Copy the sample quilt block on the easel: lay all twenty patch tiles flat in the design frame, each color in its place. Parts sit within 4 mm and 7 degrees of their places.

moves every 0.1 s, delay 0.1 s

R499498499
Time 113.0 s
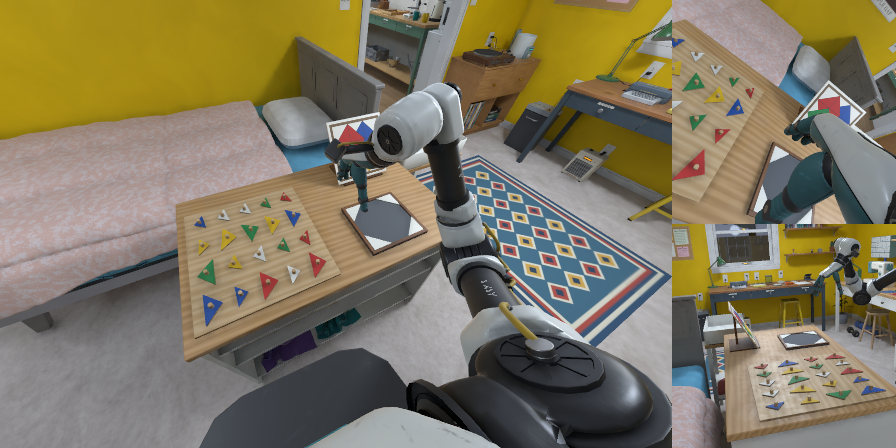C549 R513586351500600500461500592096t515488623i521606624m504606625r487607622l472604602e571597311

Rm500498500
Ri498500500m500481499r500489501l500498501
Ri496500500m500456485r500458494l502476507
Ri495500500m502444462r502436467l506446496
Rm502458456r503448447l507438468
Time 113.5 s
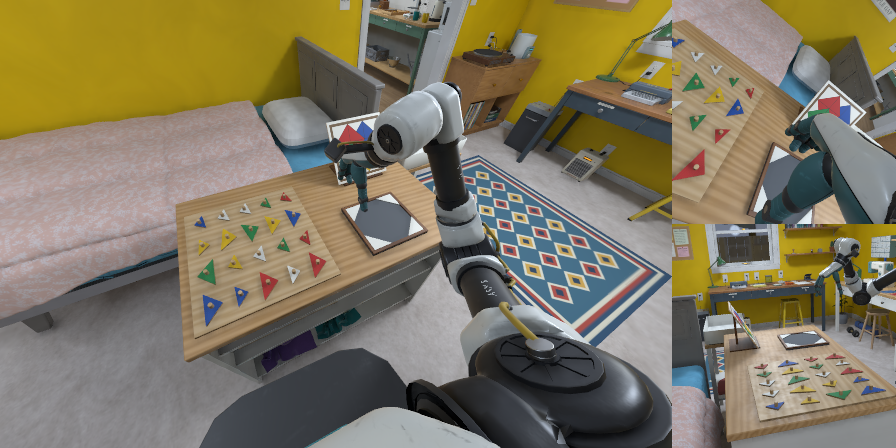C549 R513586351499600500461500592087t515488623i518605624m504574618r487579621l473590608e570597311

Ri498500500m502481468r502475456l504461454
Rl502488462
Rm500498493
Rm500500495r500501495l501500494
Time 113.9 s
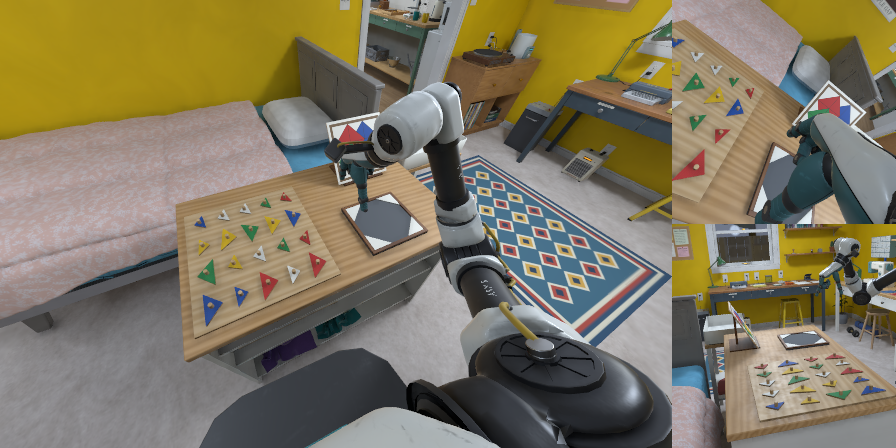C549 R513586351499600500462500592072t515488623i516605624m506544579r490539571l478539563e570597311

Rr500500498l500500498 B498500505
Rr500500498l500500499 B494499518
Rr500500498 B488497535
R500498497r500500498 B483495550
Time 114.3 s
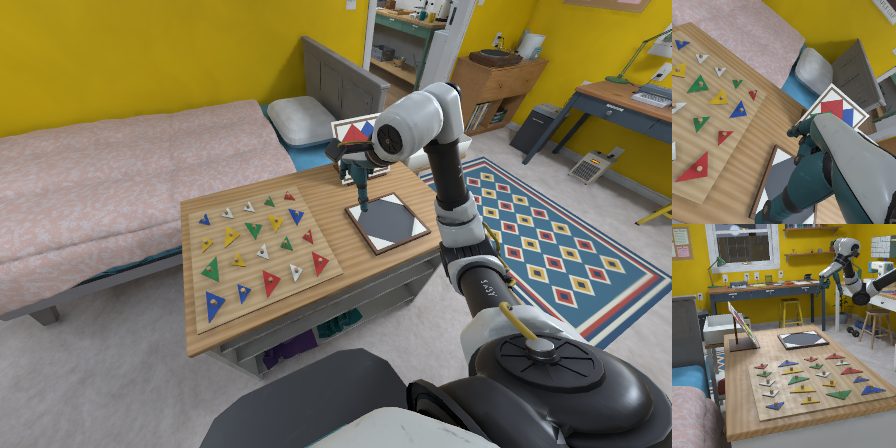C549 R513586351499600500461500592072t515488623i516605624m506544574r490539568l479539560e572597310

B479494561
Rr500501499 B477494569
B476494571
B477494567
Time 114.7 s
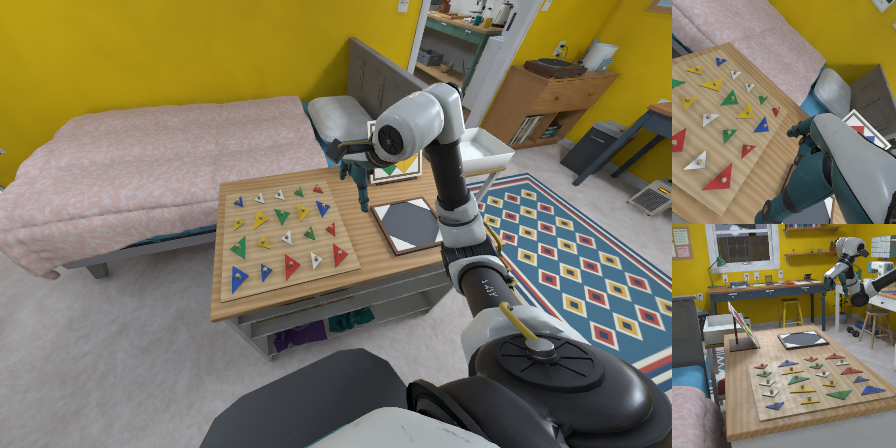C549 R513586351499600500461500592072t515488623i516605624m506544574r490540566l479539560e572597310

B480495558
B485496546
B491498528
hold
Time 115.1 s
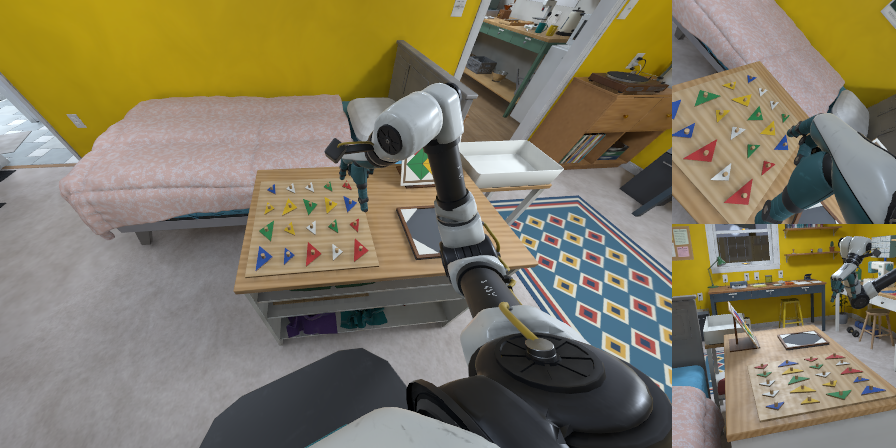C549 R513586351499600500461500592072t515488623i516605624m506544574r490540566l479539560e571597311

hold
hold
hold
hold
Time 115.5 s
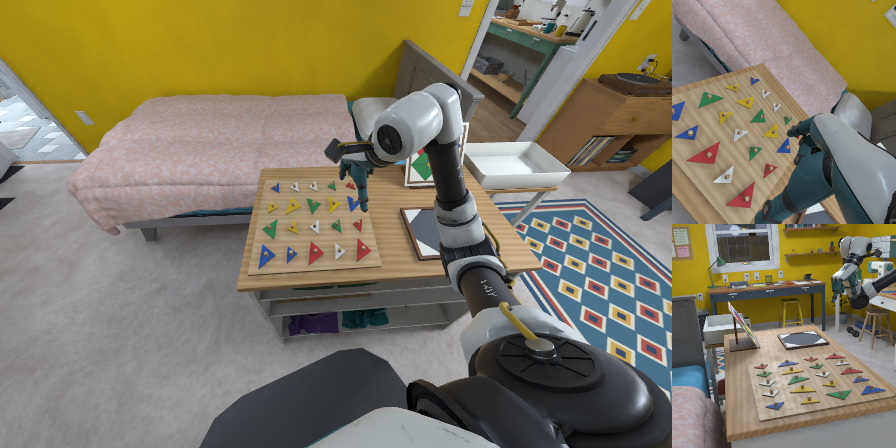C549 R513586351500600500461500592072t515488623i516605624m506544574r490540566l479539560e571597311

R495502496499499503500t500502501i500498501
R487507495496497507500t500512501i499489501
R477514492492494513500i499489501
R467518488488492520500t500513501i500486501
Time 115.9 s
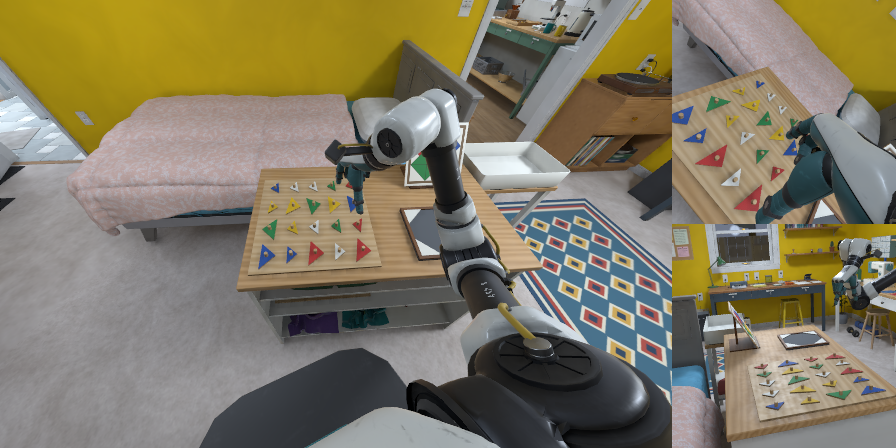C549 R510588350493600497459500591063t515493624i515598625m506544574r490540566l479539560e571598310

R459519481482492529500i500487500
R454516476477494537500t500505499i500487500
R458506477473498541500t500509500i500489500
R464497480471502542500t500510500i500488500
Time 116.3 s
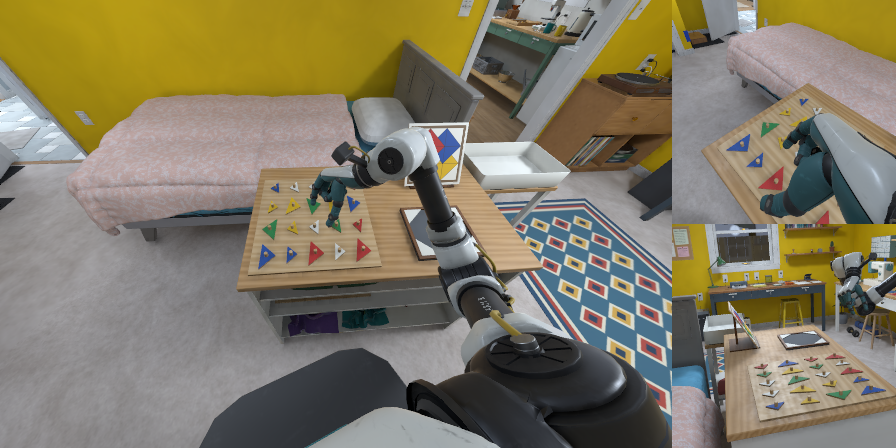C549 R492595342456585470449504586044t515504625i515582625m506544574r490540566l479539560e572606303

R473487487470506541500t500509500i500488500
R481481493469508540500t500509500i500488500
R491475502469510539500t500509500i500495500
R499473509468511538500t500510500i500496500
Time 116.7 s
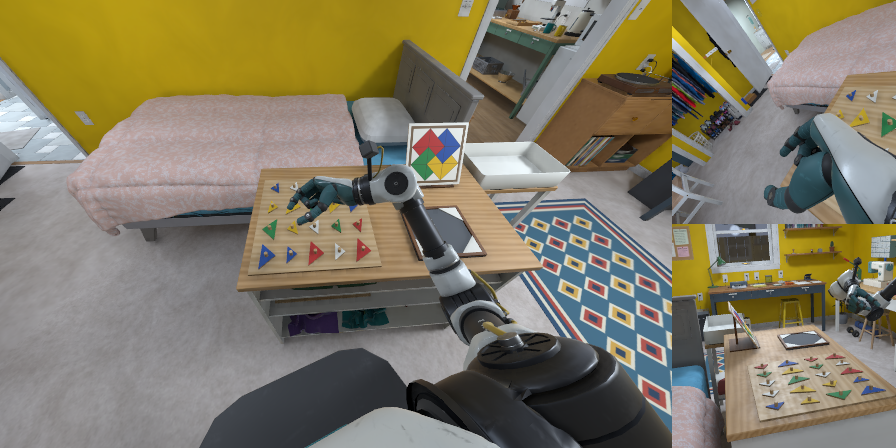C549 R481588337419532451452512587025t515516625i515569626m506544574r490540566l479539560e573615291

R508472516468513538500
R515472521467513538500t500501499i500495499m500500499r500500499l500500499
R522474525467513537500t500505500i500499500m500500501r500500501l501500500
R527476528467513537500t500503499i500497499m500500499r500500499l500500499
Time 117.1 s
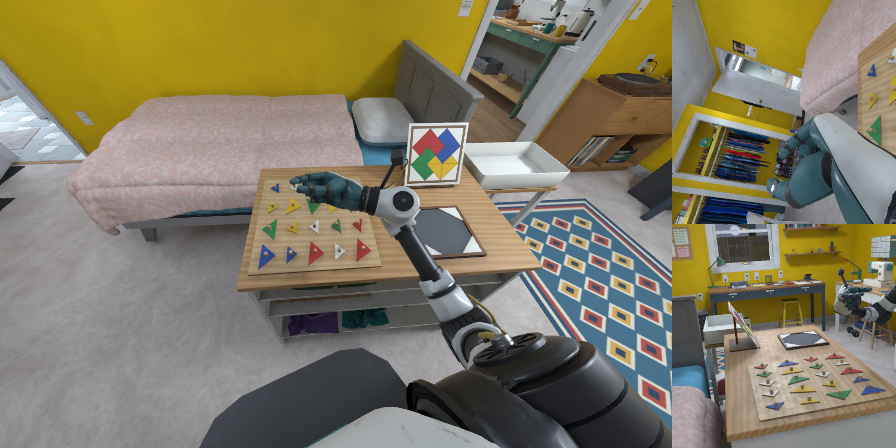C549 R485575345412467466456527586016t515523624i515565625m506543574r490540566l478539559e572621280

R533481530467512537500m500500499r500500499
R537485532467512537500t500502500i500499500m500501500r501500500l500500501
R539492532467510537500i500499500m500500499r500500499l501500500
R539497531466509538500t500501500l501500499
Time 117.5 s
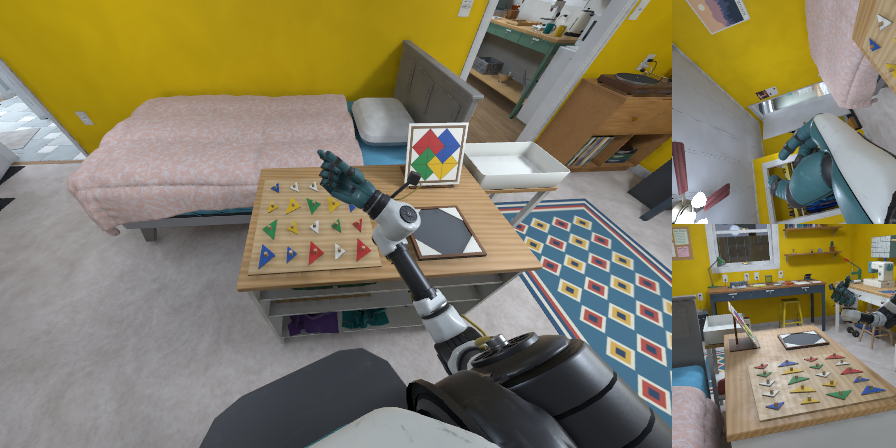C549 R499566359438422504453542578012t515527624i515564625m506544573r490540565l479539559e569626272

R538504529466508538500i500502500m500500501r500500501l501500500
R536509527466507537500l500500501
R530516524467506537500l500500501
R525521522467504537500
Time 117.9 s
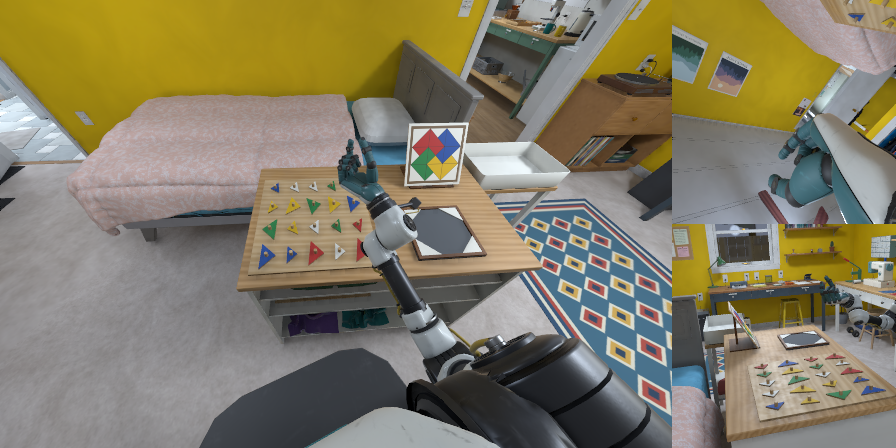C549 R517569373484414548437546562012t515528624i516565625m506544574r491540566l479539560e562630266

R515527519465502536500
R507531515465500535500
R495536510463499535500
R486539506462497534500
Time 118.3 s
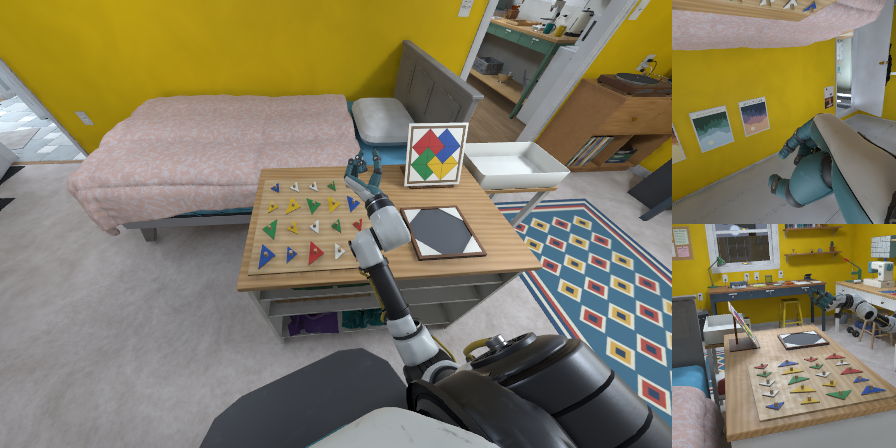C549 R524582382521447582417536544012t515528624i516566625m506544574r491540566l479539560e552632263

R474539500461494532500
R464538495461492531500
R455532489462490529500
R448528484463488528500
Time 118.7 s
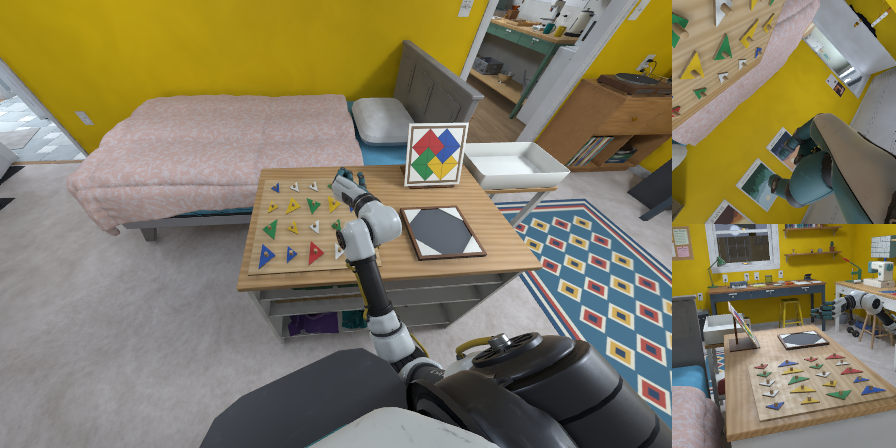C549 R513601382524507597403513523012t515528624i516566625m506544574r491540566l479539560e539633265

R444522481464487525500
R442519480464487523500
R441515481464488521500
R440515481463489519500
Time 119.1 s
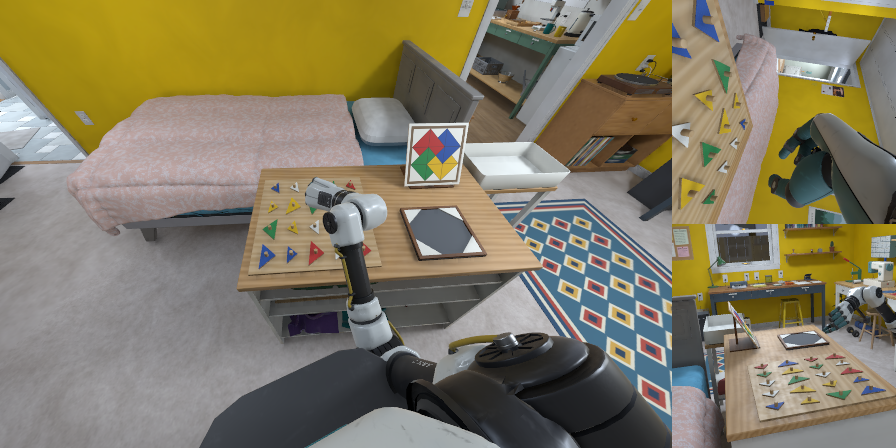C549 R490612375497557582401485507012t515528624i516566625m506544574r491540566l479539560e527630270

R440518482460490516500
R442522482457491513500
R448527482454494508500
R454532481451497504500
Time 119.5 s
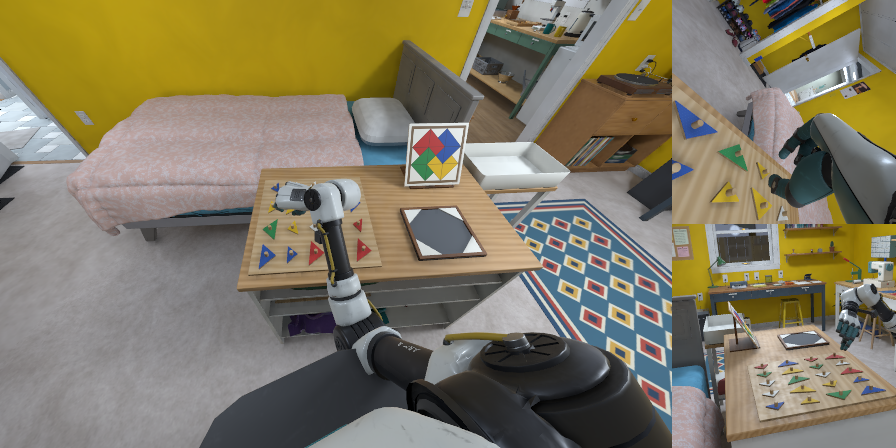C549 R466622366473588539406468508012t515528624i516566625m506544574r491540566l479539560e517625279

R463536481450501499500
R471537480451503495500
R481532481458503492500
R488525482465503492500
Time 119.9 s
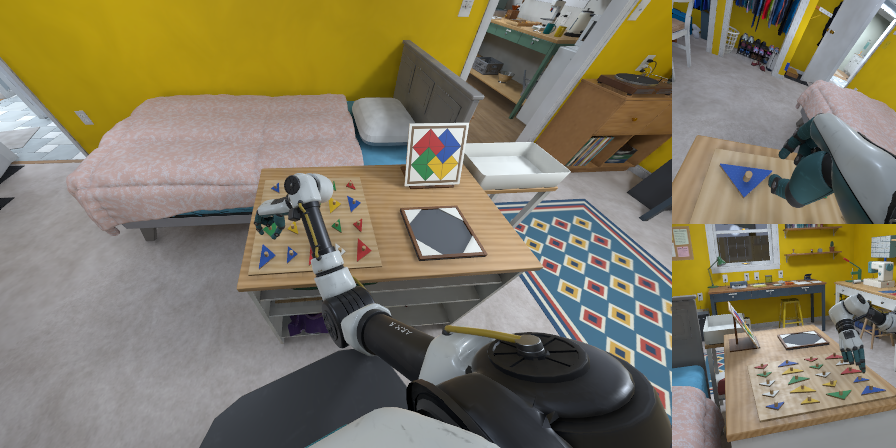C549 R452637356475594475405482527012t515528624i516566625m506544574r491540566l479539560e511617289

R493515487476503493500
R496508491486503495500
R498502496494502498500
hold
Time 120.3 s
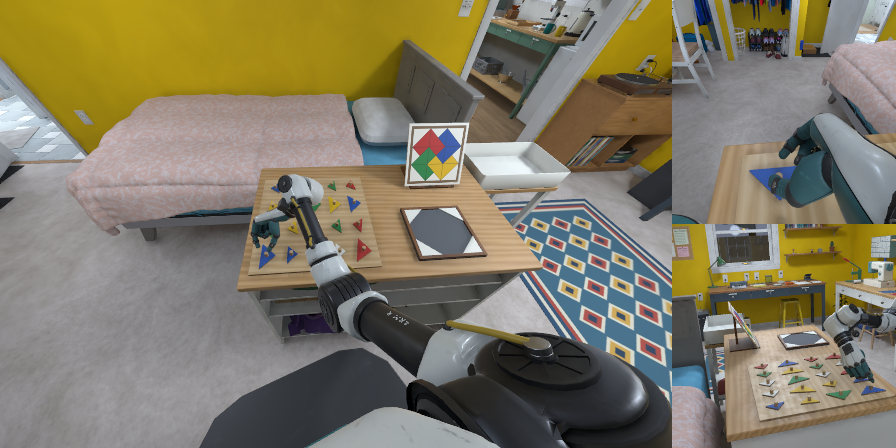C549 R449643350481583448406500533012t515528624i516566625m506544574r491540566l479539560e509612295

R500499499500500500500
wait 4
R499498498
hold
R499498498
hold
hold
R501508499
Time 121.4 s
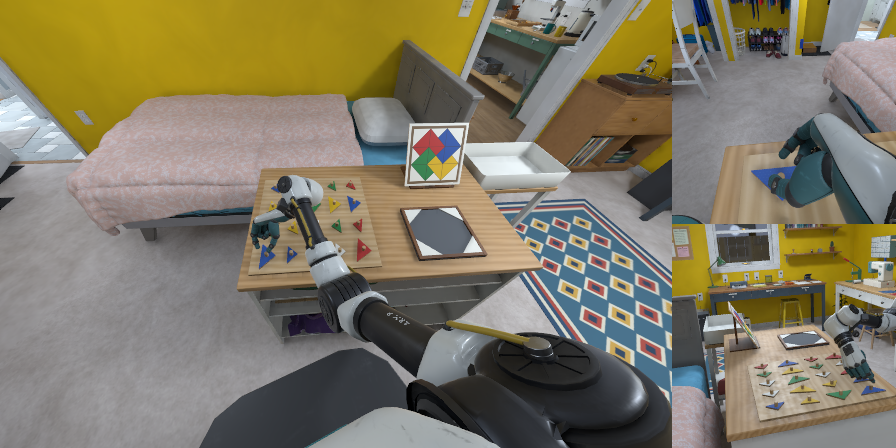C549 R449643350481583447406500534012t515528624i516566625m506544574r491540566l479539560e509612295

R501518500
R501520500
R500512500t500504500i500497500
R500504499
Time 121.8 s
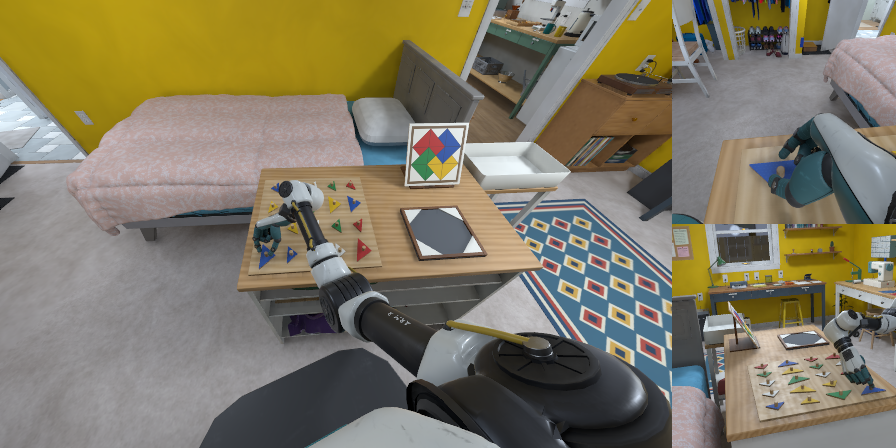C549 R450649350481583447406500533012t515528624i516566625m506544574r491540566l479539560e509612295

Ri500496500
Rt500503500i500496500
Rt500503500i500496500
Ri500496500
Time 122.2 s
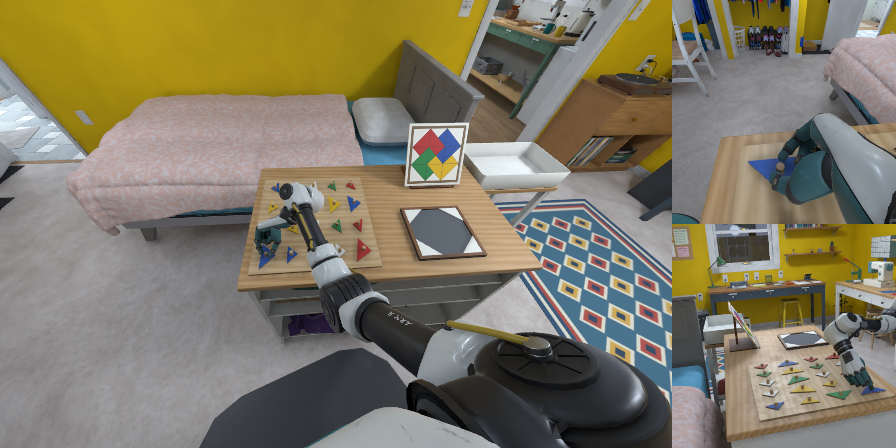C549 R450650350481583447406500534006t516532624i516562625m506544574r491540566l479539560e510612295

Rt499503500i500496500
Rt499503500i500496500
Rt500499500i500499500
Rt500501499i500498499m500500499r500500499l500500499
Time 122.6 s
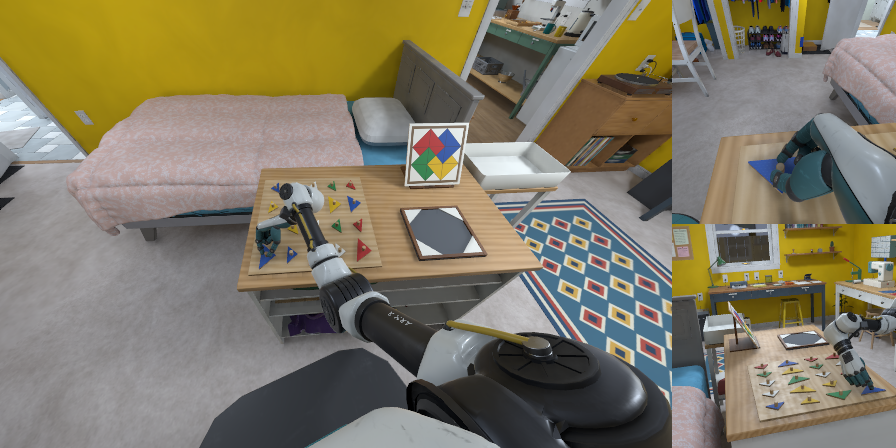C549 R450650350481583447406500534002t515534624i516558626m506544574r491540566l479539560e510612295

R499498499t500503499i500497499m500500498r499500498l500500498
R499492499
R501484499m500500498r500500498
R507478501500503500500
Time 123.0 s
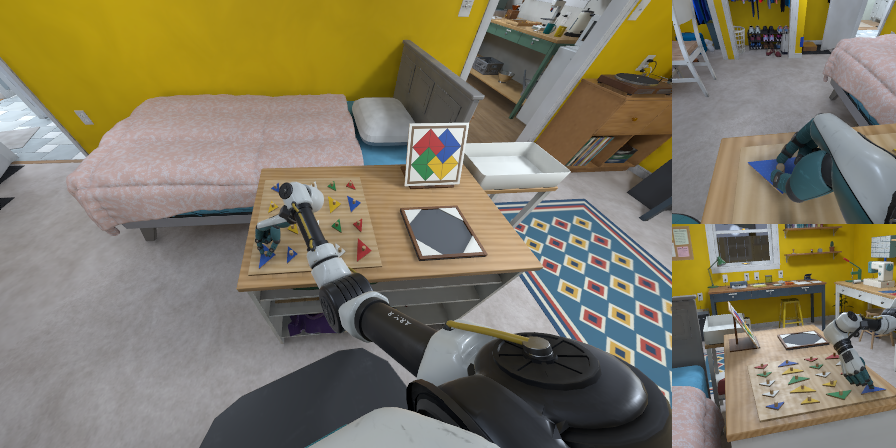C549 R450648350481583447406500533002t515534624i516558626m506544573r490540564l479539558e509612295

R515478503500506500500
R530481506500512500500t501502500
R543485509500517500500
R558491513500523499500
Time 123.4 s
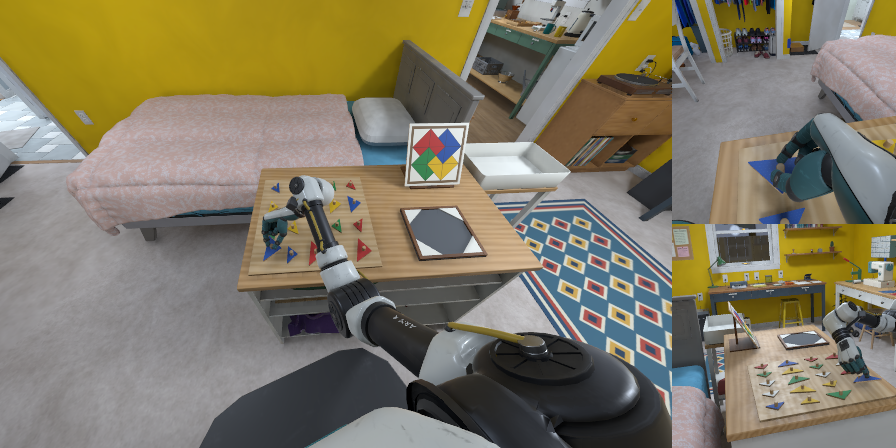C549 R458641352475583450410500544002t515534624i516558626m506544572r490540564l479539558e514615293

R566495515500526500500
R571499516499528500500
R570499515499528500500
R570499515500529500500
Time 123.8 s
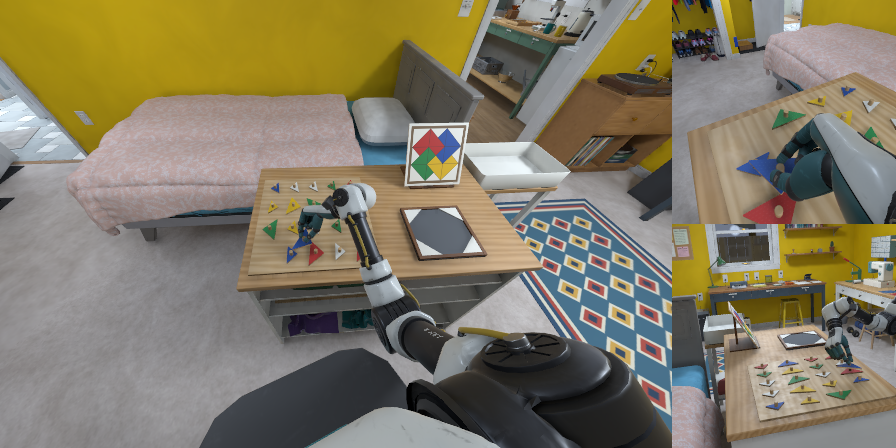C549 R483639359459583462432500573002t516534625i516558626m506544572r490540564l479539558e537624288

R570499515500529500500
R570499515500529500500
R569498515500528500500
R569498515500528500500
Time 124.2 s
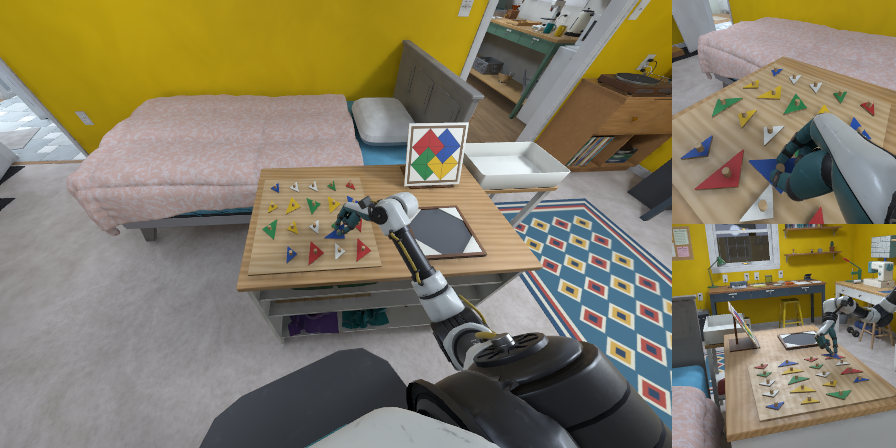C549 R511639366448583481466500594002t516534625i516558626m506544572r490540564l479539558e568623281

R569498515500529500500
R569499515500529500500
R568499515501529500500
R568499516501529500500
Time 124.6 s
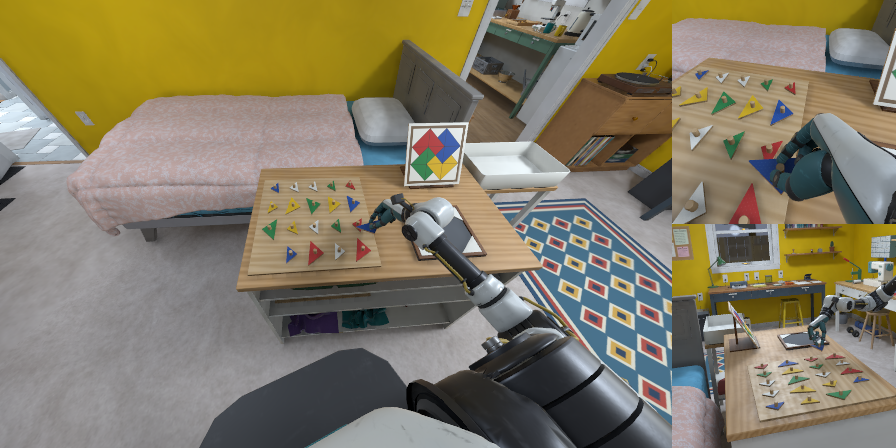C549 R538639373444583502504500600002t516534625i516558626m506544572r490540564l479539558e594609274

R567499515500529500500
R568499516500529500500
R568499516500529500500
R567498516500529500500
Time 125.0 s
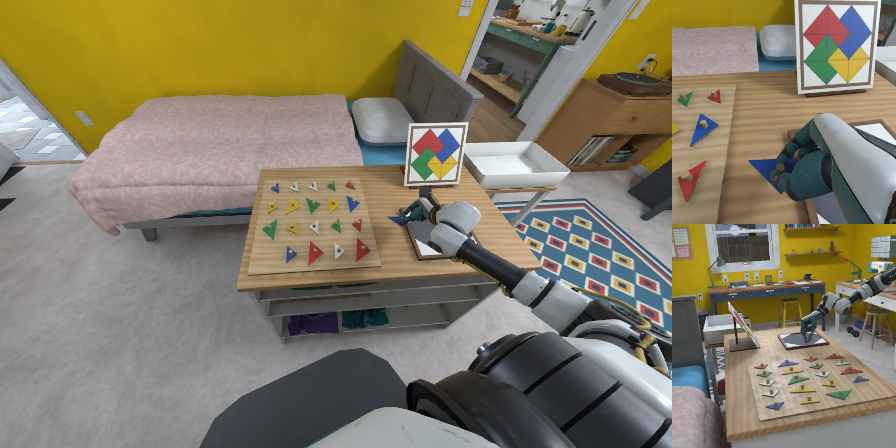C549 R566639381449583524542500591002t516534625i516558626m506544572r490540564l479539558e609591272

R567498515500529500500
R566498516500529499500
R566498516500529499500
R557499514500526500500
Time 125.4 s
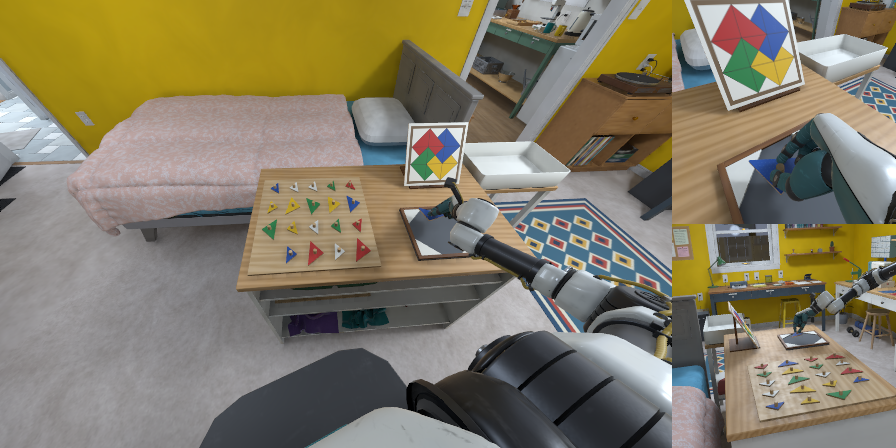C549 R593639388463583541574500567002t516534625i516558626m506544572r490540564l479539558e613583274

R547501510500521500500
R532508506500515500500
R518514503500509500500
R507512501
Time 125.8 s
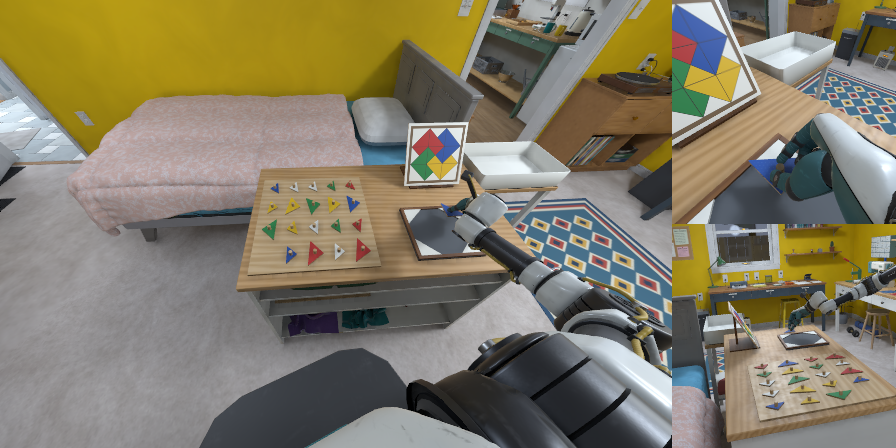C549 R611641392474583549589500546002t516534625i516558626m506544572r490540564l479539558e609590276

hold
R499498499501501499500
hold
hold
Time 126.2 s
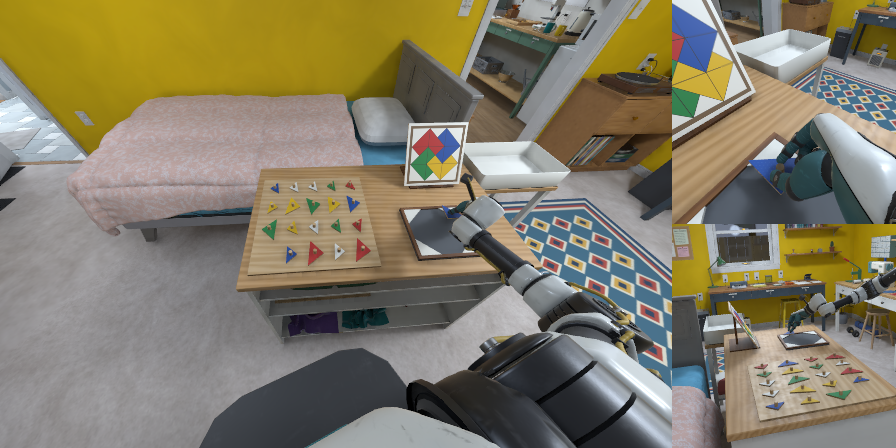C549 R612644393476583550590500544002t516534625i516558626m506544572r490540564l479539558e606595276

hold
hold
hold
R499498500
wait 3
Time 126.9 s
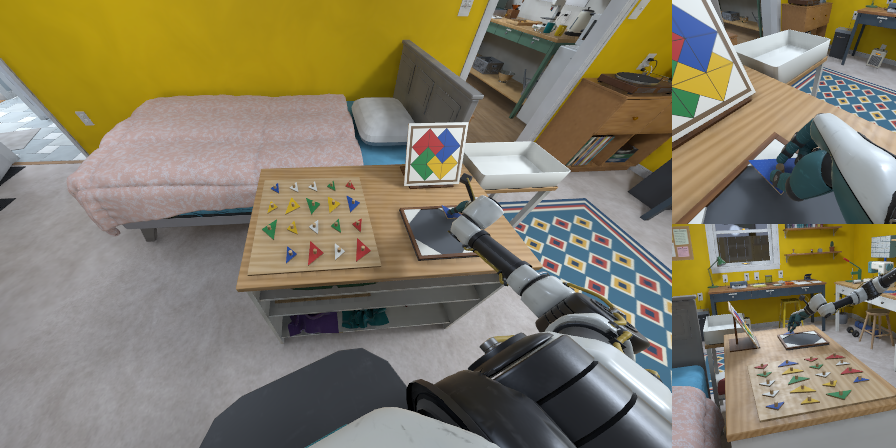C549 R612644393476583550590500544002t516534625i516558626m506544572r490540564l479539558e605595276

R499504500502497500500
R499510500503494500500
R499511500503495500500
R499507499
R499504499
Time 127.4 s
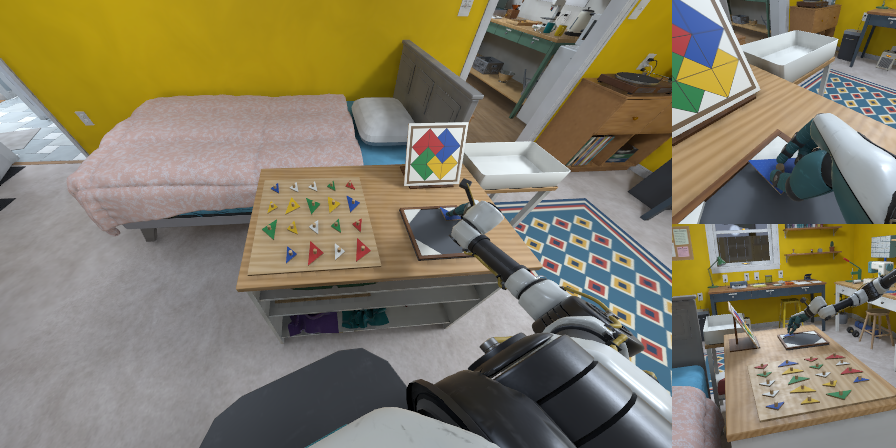C549 R612647393473581551587498549002t516534625i516558626m506544572r490540564l479539558e604597275

R500503499500500500500
R500503500
R501502501i500499499
Rt500501500i500499500
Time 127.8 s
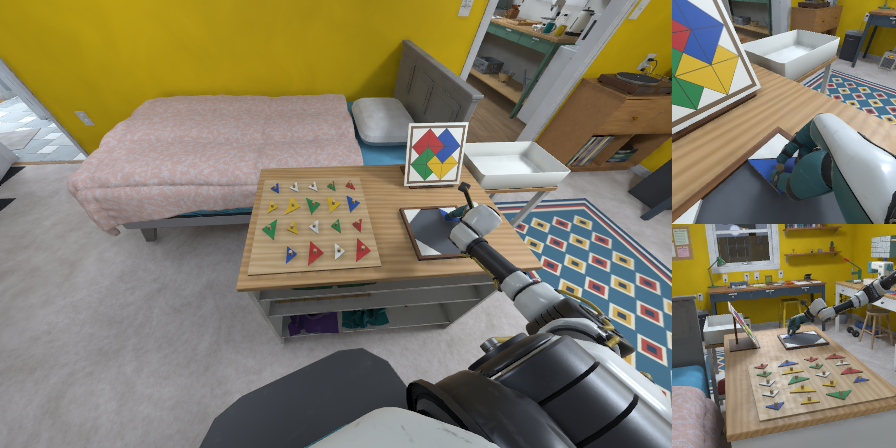C549 R612649394473581552587498549002t516534625i516558626m506544572r490540564l479539558e602599276

Rt500499500i500501500
R499498499t500496500i500503500
Rt500495500i499504500
Rt500497500
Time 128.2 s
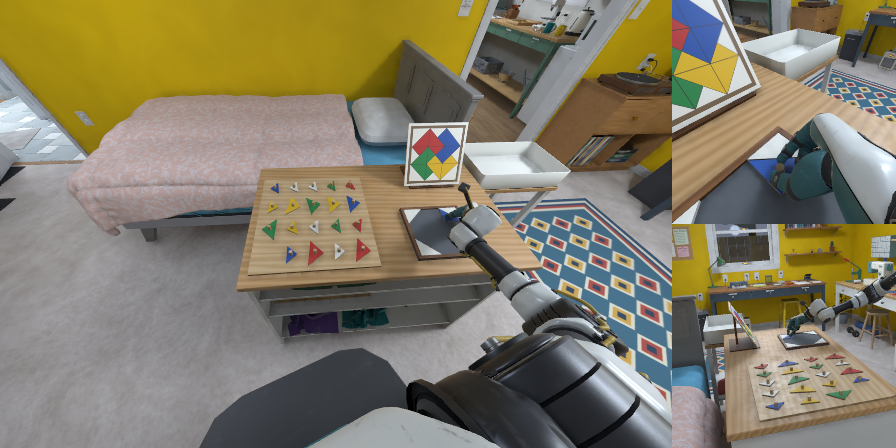C549 R613650394473581552587498549004t516533625i516559625m506544572r490540564l479539558e602600276

Rt500499500i500503500m500500501r500500501l500500501
Ri500502500m500500502r500500502
R499497499
R500488499l500500501
R499479499t499498500i499503500
